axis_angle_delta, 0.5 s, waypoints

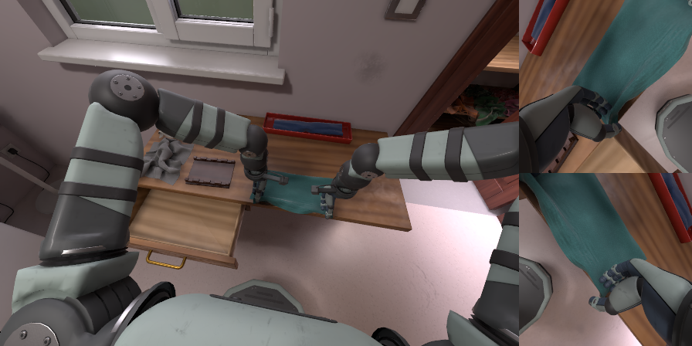R 413 -147 833, -50 -4 -86, 86 6 -50, 28, tips 13 19 104, 18 60 105, 4 60 105, -11 60 102. L 430 68 832, -49 4 -87, -87 6 49, 28, tips 12 -19 104, 17 -59 105, 4 -60 105, -10 -60 102. Base. Head 10 55. Camera 126 12 1411, 56 10 -82, 17 -98 0

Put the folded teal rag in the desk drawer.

right position: -0.7 -0.1 3.4; rotation: 0.08 -1.00 -0.01 5.3; gripper: 2.8; thumb: 0.0 0.0 0.0; index: 0.0 -0.1 0.0; middle: 0.0 0.0 0.0; ring: 0.0 0.0 0.0
left position: -0.8 0.0 3.5; rotation: -0.06 -1.00 0.00 5.4; gripper: 2.8; thumb: 0.0 0.0 0.0; index: 0.0 0.0 0.0; middle: 0.0 0.0 0.0
base: 0.0 0.1 0.0
